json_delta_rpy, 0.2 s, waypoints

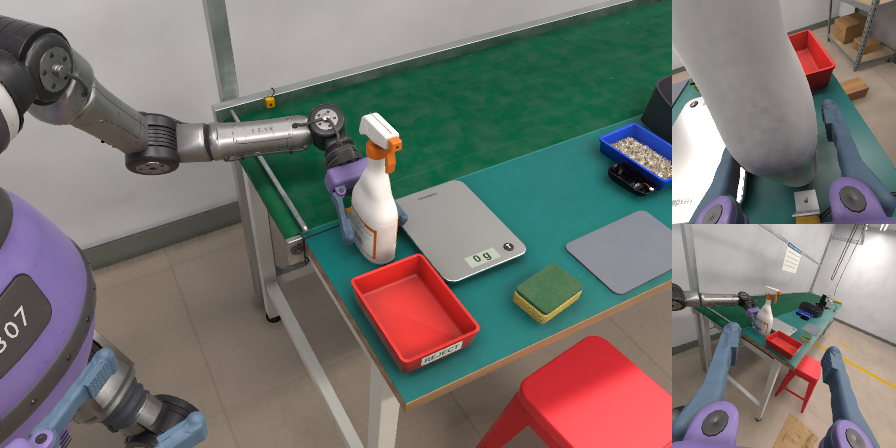R 404 -53 297, 26 96 -7, 97 -25 1, 100. L 470 457 49, 64 -64 -42, -71 -71 0, 88. Camera 655 -241 766, -25 67 -70, 94 33 -2

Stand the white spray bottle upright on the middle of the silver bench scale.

{"right": {"position": {"x": 0.0, "y": 0.1, "z": 0.0}}, "left": {"position": {"x": 0.0, "y": -0.1, "z": 0.1}, "grip": 0.49}}
